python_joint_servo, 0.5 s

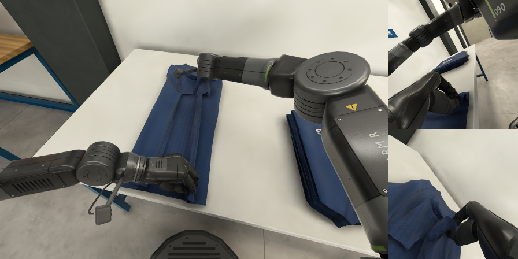R joints 105 5 -117 54 -131 45 -109, 770 -45 52, 36 -15 -92, 93 13 34, 3, tips 16 33 125, 21 51 126, 6 51 127, -13 47 121, -28 49 109. L joints 68 57 -80 137 85 -28 -10, 287 12 38, -10 -47 -88, -19 87 -45, 0, tips 14 -37 125, 20 -52 126, 5 -52 127, -13 -48 122, -28 -49 109. Torso joints 190. Base. Head 0 43. Camera 151 1 466, 62 0 -79, 0 -100 0
right.servo_j([1.824, 0.088, -2.049, 0.943, -2.288, 0.779, -1.910])
right.gripper.move(0.003)
right.move_thumb(0.016, 0.033, 0.125)
right.move_index(0.021, 0.051, 0.126)
right.move_middle(0.006, 0.051, 0.127)
right.move_ring(-0.013, 0.047, 0.121)
right.move_little(-0.028, 0.049, 0.109)
left.servo_j([1.179, 1.001, -1.400, 2.396, 1.491, -0.485, -0.169])
left.gripper.move(0.000)
left.move_thumb(0.014, -0.037, 0.125)
left.move_index(0.020, -0.052, 0.126)
left.move_middle(0.005, -0.052, 0.127)
left.move_ring(-0.013, -0.048, 0.122)
left.move_little(-0.028, -0.049, 0.109)
torso.move(0.190)
base.move(0.000, 0.000, 0.000)
head.move(-0.001, 0.753)

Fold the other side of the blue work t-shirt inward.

right.servo_j([1.810, 0.096, -2.057, 0.946, -2.311, 0.768, -1.890])
right.gripper.move(0.000)
right.move_thumb(0.018, 0.067, 0.110)
right.move_index(0.019, 0.031, 0.116)
right.move_middle(0.005, 0.040, 0.121)
left.servo_j([1.185, 0.996, -1.437, 2.388, 1.470, -0.462, -0.170])
left.move_thumb(0.019, -0.069, 0.109)
left.move_index(0.019, -0.035, 0.118)
left.move_middle(0.005, -0.040, 0.120)
left.move_ring(-0.012, -0.047, 0.122)
